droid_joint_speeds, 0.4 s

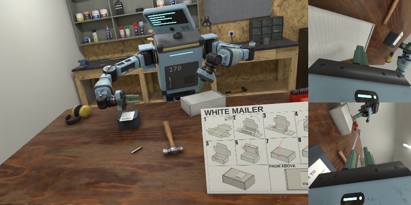R joints 103 61 -101 58 5 84 -17, 559 -367 161, 15 99 -6, 1 6 100, 24. L joints 106 31 -82 100 -85 62 -105, 508 8 131, 9 -57 -82, 12 -81 58, 0. Torso joints 454. Base. Camera 1848 -336 633, -93 5 -37, 11 98 -15

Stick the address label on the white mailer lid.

[0.01, 0.01, 0.00, 0.03, -0.01, -0.02, 0.00, 0.78, 0.00, 0.01, 0.00, 0.01, 0.00, 0.00, 0.00, 1.00, 0.000, 0.063, -0.149, -0.037]
